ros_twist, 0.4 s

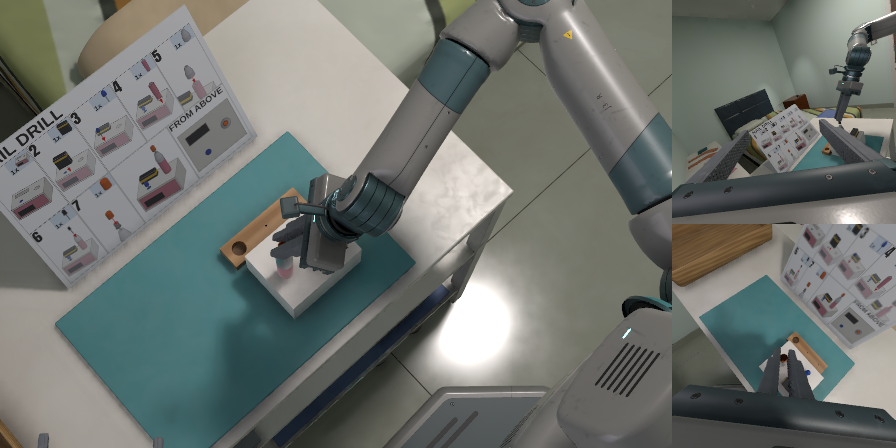R 557 39 222, 38 30 -88, 61 -79 0, 13. L 489 414 388, 70 -71 -7, -70 -68 -21, 128. Camera 178 327 1721, 22 -23 -95, -72 -70 1

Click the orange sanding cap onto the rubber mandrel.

right_twist: {linear: {x: 0.001, y: 0.001, z: -0.002}, angular: {x: 0.00, y: 0.00, z: 0.00}}
right_gripper: {position: 0.000}
left_twist: {linear: {x: 0.000, y: 0.000, z: 0.000}, angular: {x: 0.00, y: 0.00, z: 0.00}}
left_gripper: {position: 0.128}
